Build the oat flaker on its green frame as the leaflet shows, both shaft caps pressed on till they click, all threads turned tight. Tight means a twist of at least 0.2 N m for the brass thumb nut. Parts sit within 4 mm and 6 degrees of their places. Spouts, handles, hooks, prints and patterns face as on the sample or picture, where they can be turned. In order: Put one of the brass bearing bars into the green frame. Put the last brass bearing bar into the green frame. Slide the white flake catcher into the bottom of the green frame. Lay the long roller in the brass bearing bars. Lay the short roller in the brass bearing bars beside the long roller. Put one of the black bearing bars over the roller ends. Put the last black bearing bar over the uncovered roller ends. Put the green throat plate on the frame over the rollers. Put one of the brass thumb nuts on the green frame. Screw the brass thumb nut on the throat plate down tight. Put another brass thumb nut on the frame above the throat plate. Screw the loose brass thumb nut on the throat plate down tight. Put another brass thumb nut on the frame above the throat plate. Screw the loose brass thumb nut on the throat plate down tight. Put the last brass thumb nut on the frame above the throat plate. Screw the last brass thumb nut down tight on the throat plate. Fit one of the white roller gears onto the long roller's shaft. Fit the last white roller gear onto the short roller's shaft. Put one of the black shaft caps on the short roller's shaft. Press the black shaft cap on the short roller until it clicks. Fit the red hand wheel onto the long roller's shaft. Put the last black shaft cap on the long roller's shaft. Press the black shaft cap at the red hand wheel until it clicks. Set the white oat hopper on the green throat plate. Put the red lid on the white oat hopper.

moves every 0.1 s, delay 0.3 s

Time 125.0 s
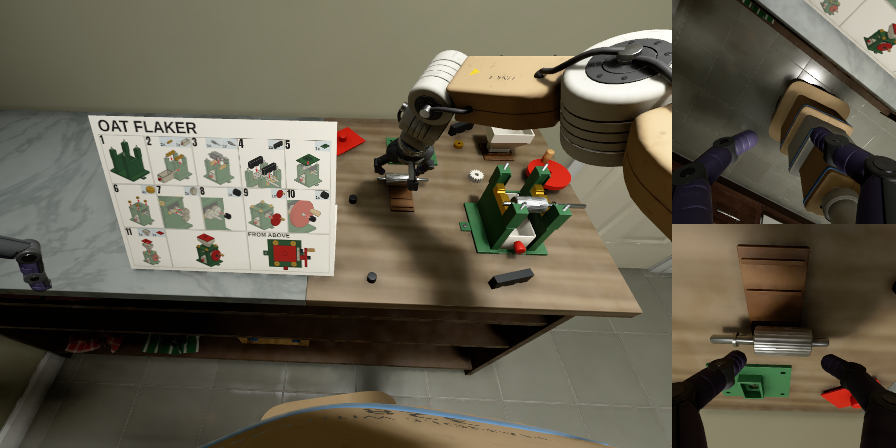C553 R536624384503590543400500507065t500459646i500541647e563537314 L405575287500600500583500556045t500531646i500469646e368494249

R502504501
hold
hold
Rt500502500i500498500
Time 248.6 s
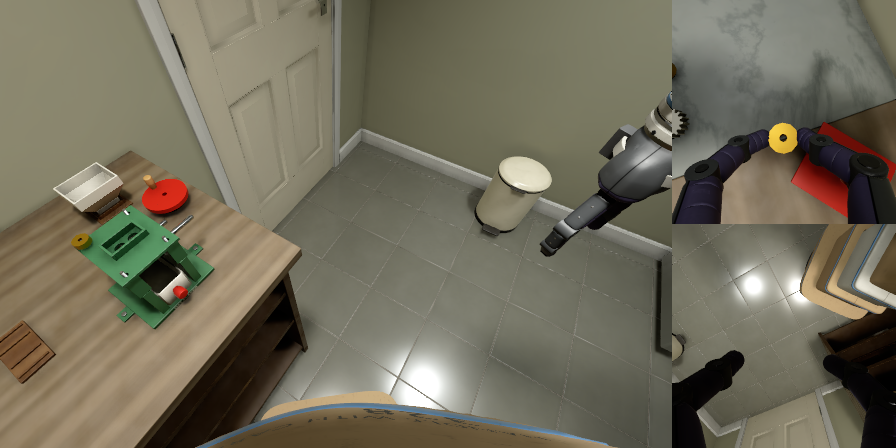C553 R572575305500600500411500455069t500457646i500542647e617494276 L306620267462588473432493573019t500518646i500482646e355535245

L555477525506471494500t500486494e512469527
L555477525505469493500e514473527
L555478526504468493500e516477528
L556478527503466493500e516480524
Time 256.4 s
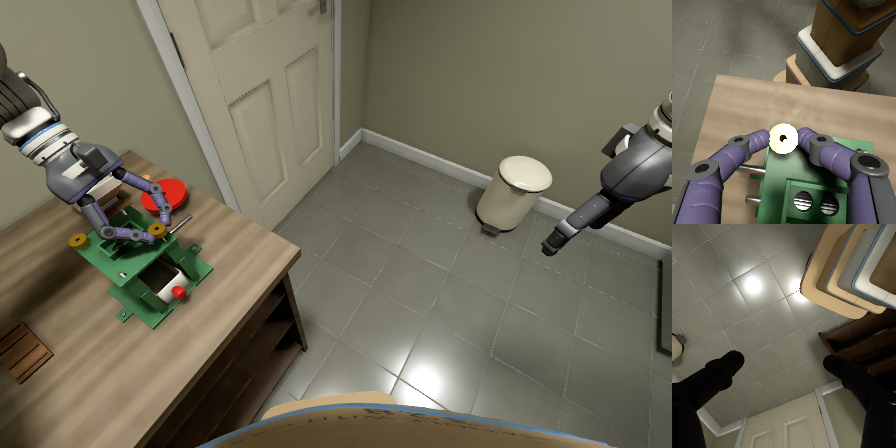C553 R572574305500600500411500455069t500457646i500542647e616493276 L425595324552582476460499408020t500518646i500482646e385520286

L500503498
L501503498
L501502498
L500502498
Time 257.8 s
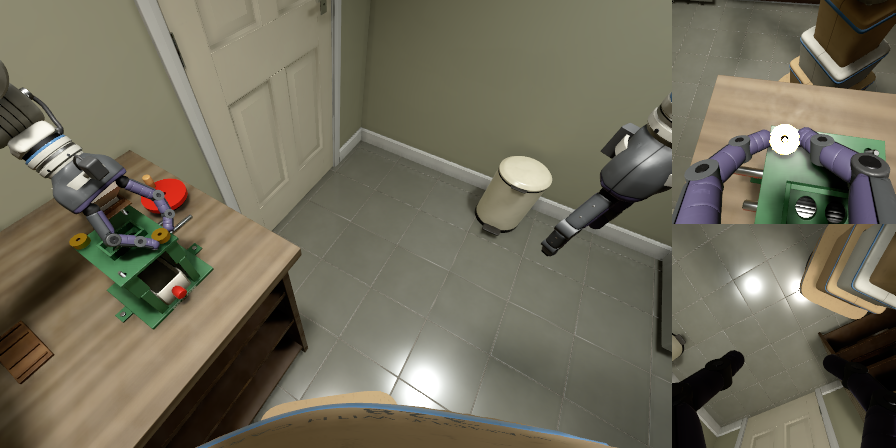C553 R572574305500600500411500455069t500457646i500542647e616493276 L425599324555580478460502408019t500519646i500483645e383524285

L501487499t500485494i500518493
Li500519492
Lt500493497i500511495
Lt500493497i500506497
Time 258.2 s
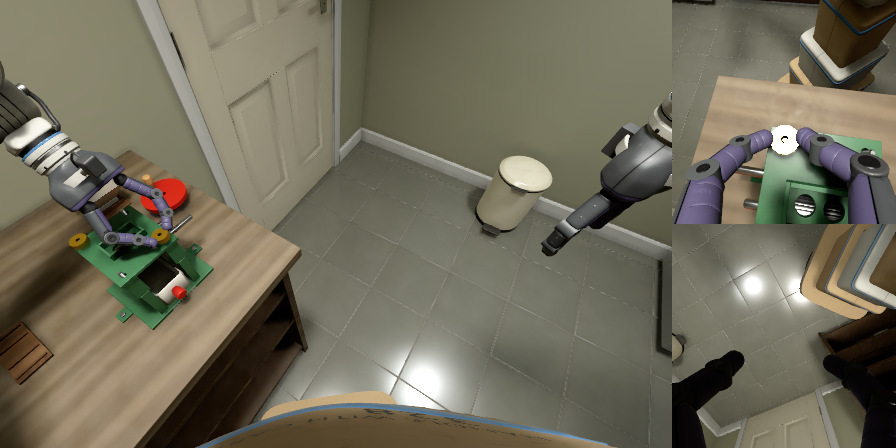C553 R572574304500600500411500455069t500457646i500542647e617493275 L425596323555580477460502408016t500518646i500485645e383523285

Lt500490497i500508497
L500499498t500491497
Lt500502503i500494506
Lt500501503
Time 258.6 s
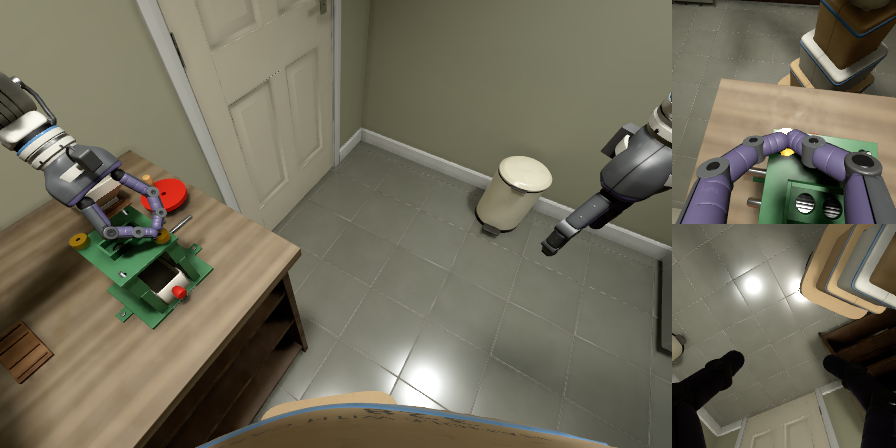C553 R572574305500600500411500455069t500457646i500542647e616493276 L425595324555580478460502408000t500509643i500496641e383521285

Lt500500502i500496504
Lt500497501i500502502
Lt500508501i500493501
Lt500519500i500485500
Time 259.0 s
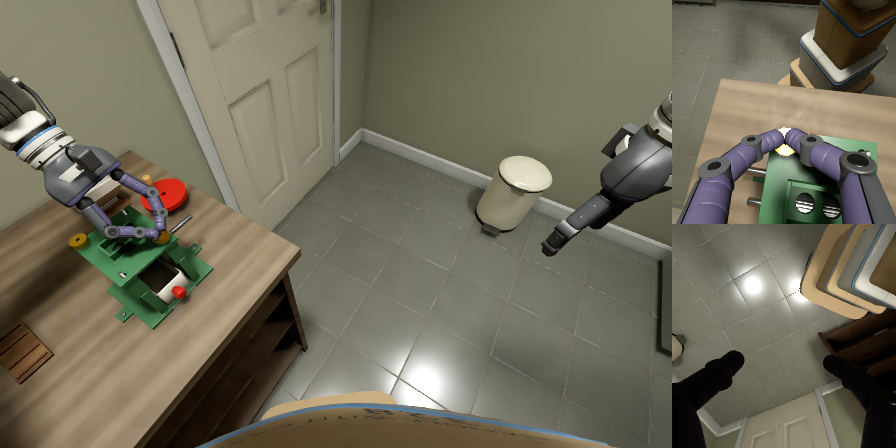C553 R572574305500600500411500455069t500457646i500542647e616493276 L425595324555580478460502408000t500508646i500491646e383521285

Lt500522500
Lt500515500
Lt500502500
Lt500496500
hold
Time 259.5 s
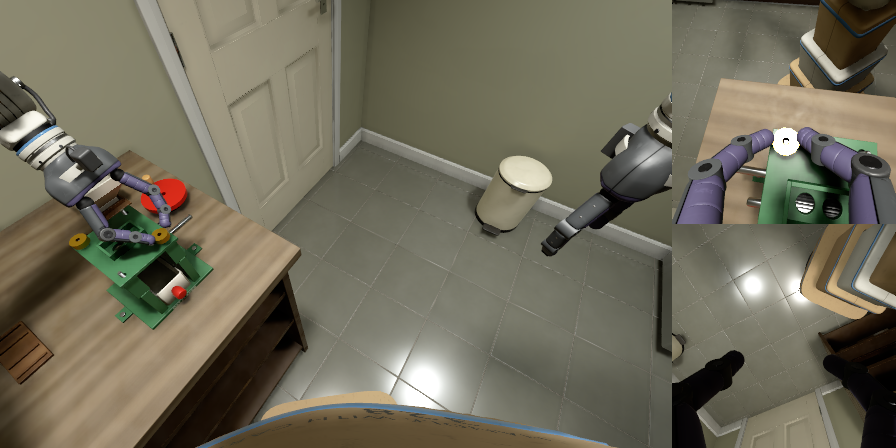C553 R572574305500600500411500455069t500457646i500542647e616493276 L425595324555580478460502408030t500526646i500479647e383521285

hold
hold
hold
L500499498501498501500
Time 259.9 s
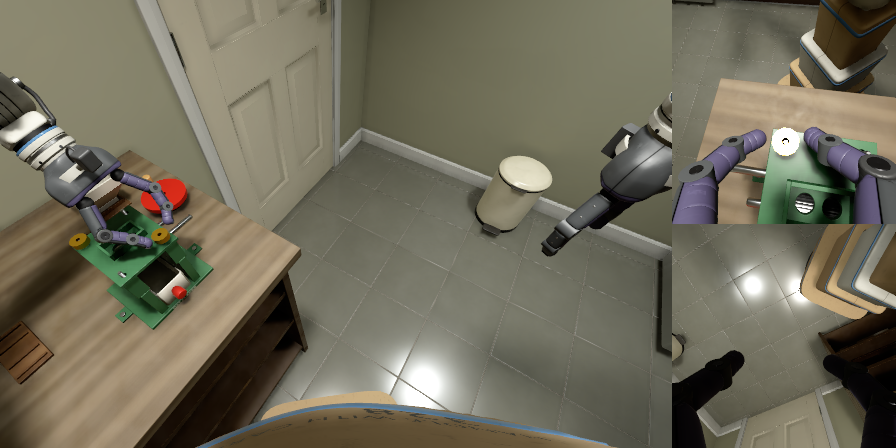C553 R572574305500600500411500455069t500457646i500542647e616493276 L425595324555580478460502408031t500525646i500477647e383521285

L500499498501496504500
L501499497503493510500e491494491
L502499496505491517500
L503499496506489521500
L503498497506489522500
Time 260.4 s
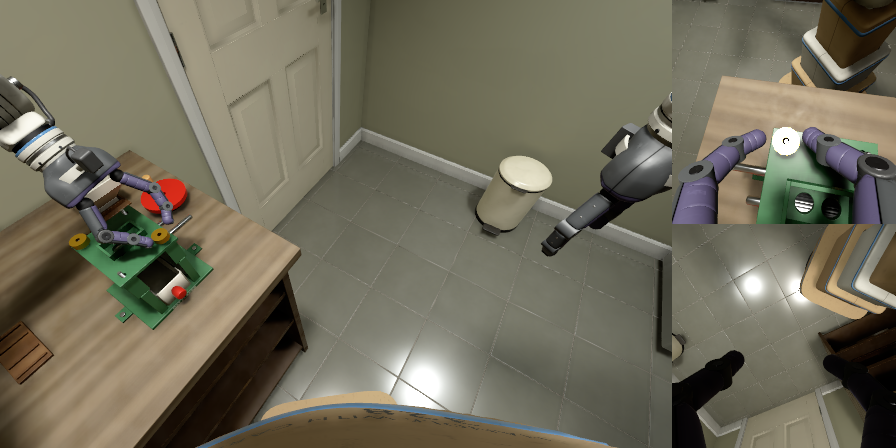C553 R572574305500600500411500455069t500457646i500542647e616493275 L425595324554582480462502407031t500524646i500477647e381522283

L503499498505489521500e513482506
L503500498503489521500
L502500498502489520500e529477514
L502500498501487518500
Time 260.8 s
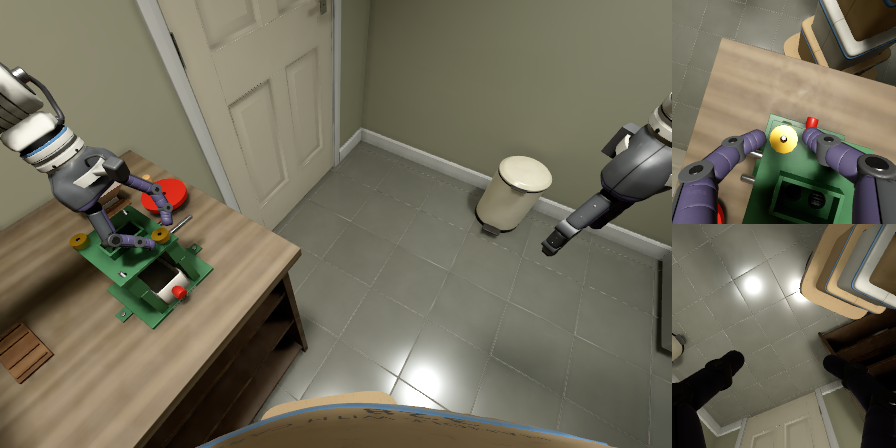C553 R572574305500600500411500455069t500457646i500542647e616493276 L425596323528596495477501403031t500524646i500477647e380515281

L501502498500478511500
L500505498500470505500
L499504499500478501500
hold
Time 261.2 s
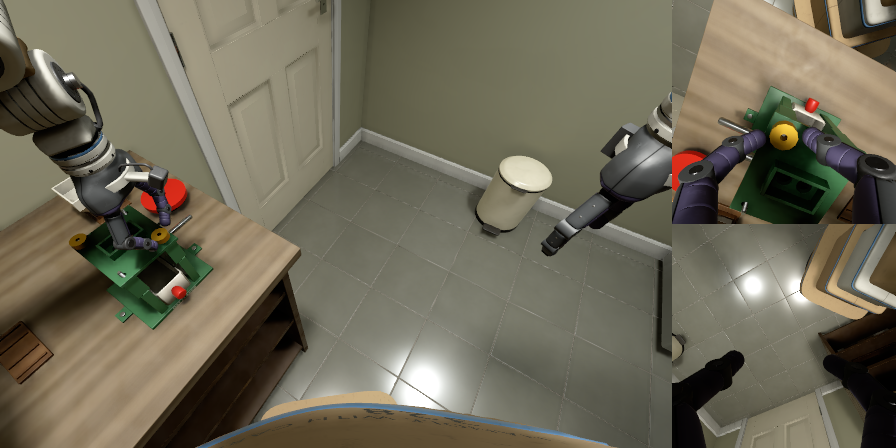C553 R572574305500600500411500455069t500457646i500542647e616493276 L425596323502600500496500400031t500524646i500477647e390509286

hold
hold
Lt500495500i500505500
L499499498500502500500
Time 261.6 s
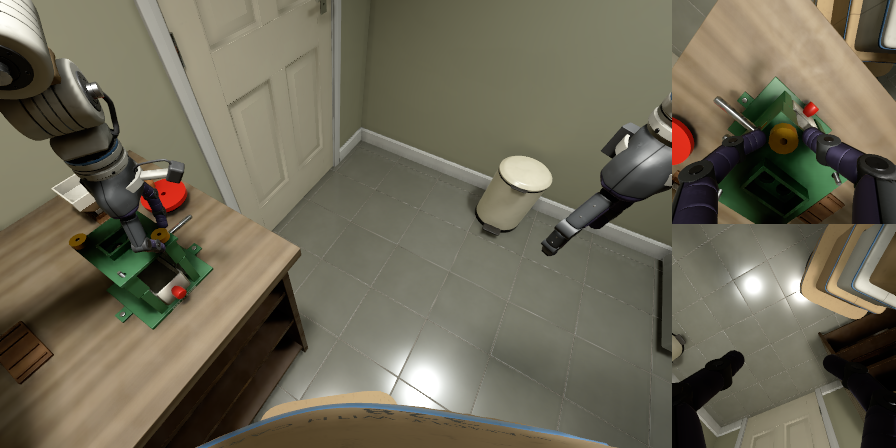C553 R572574305500600500411500455069t500457646i500542647e616493276 L425598323500600500521500402031t500524646i500477647e390511287

L499499498500506500500t500495500i500505500
L499499498500512500500t500497499i500506498e502496500
L500499498500523500500t500490496i500516494
L500499499500536499500t500484493i500525489
L499499499500546499500
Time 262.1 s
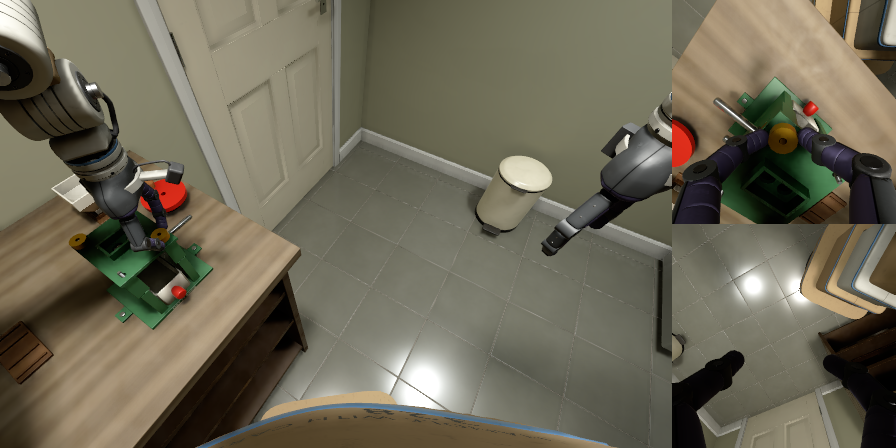C553 R572574305500600500411500455069t500457646i500542647e616493276 L425598323500600500517500401023t500520646i500480647e390511286

L499498499500553500500t500484493i500526488e504492499
L500498498501557500500t500482492i500527487
L500498499500557500500t500481492i500528487
L499498499500557500500t500482492i500527487e507491500
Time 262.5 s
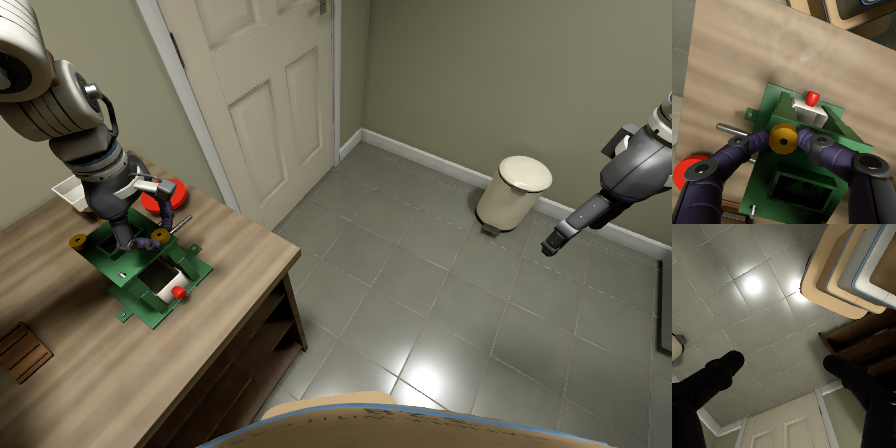C553 R572574305500600500411500455069t500457646i500542647e616493276 L425598323500600500470500405019t500518645i500482646e390509286

L500498499500558500500
L500498499501558500500t500482493i500525489
L500498499501558500500e502499501
L500498499500558500500
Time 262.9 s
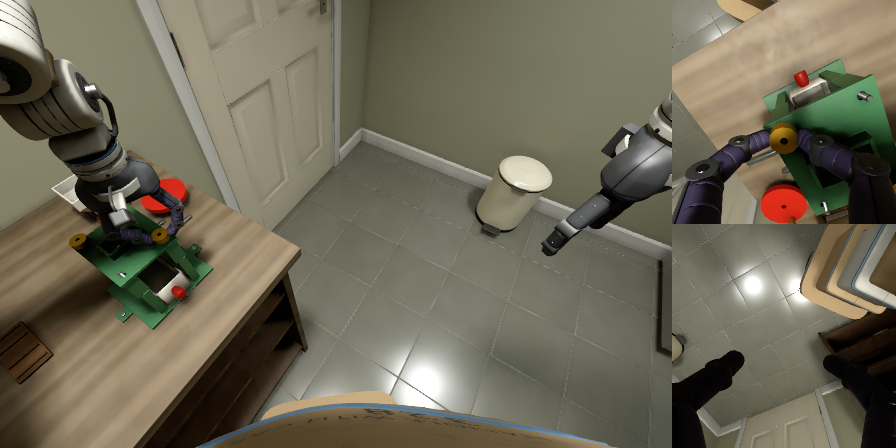C553 R572574305500600500411500455069t500457646i500542647e616493276 L425598323500600500406500466018t500518645i500483646e393504285

L500499499500559500500t500484493i500524489e501502502
L500498499500558500500t500485494i500522491
L500498498500558500500t500486494i500521491e500502501
L500498498501558500500i500520492
